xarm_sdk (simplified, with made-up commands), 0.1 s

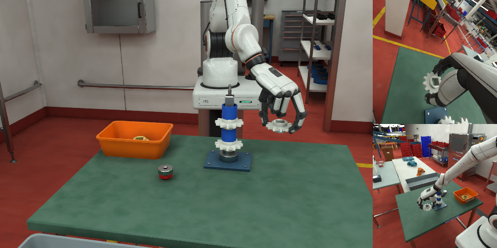R 505 199 113, 1 0 -100, 56 83 1, 72, tips 21 20 177, 33 113 178, 9 114 178, -14 61 80, -31 60 73. Base. Camera 1603 39 517, -93 -11 -35, -11 99 -2
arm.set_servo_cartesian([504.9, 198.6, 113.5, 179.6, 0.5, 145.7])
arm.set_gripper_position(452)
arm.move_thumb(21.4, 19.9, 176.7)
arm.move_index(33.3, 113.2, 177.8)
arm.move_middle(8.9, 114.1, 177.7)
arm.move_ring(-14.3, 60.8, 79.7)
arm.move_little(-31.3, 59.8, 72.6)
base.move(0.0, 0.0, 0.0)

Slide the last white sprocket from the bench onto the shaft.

arm.set_servo_cartesian([512.7, 173.3, 160.7, 179.9, 0.0, 145.2])
arm.set_gripper_position(361)
arm.move_thumb(22.8, 45.2, 172.8)
arm.move_index(32.4, 99.0, 176.1)
arm.move_middle(8.2, 100.9, 175.0)
arm.move_ring(-14.3, 61.7, 79.1)
arm.move_little(-30.8, 59.7, 72.5)
base.move(-0.2, 0.0, 0.0)
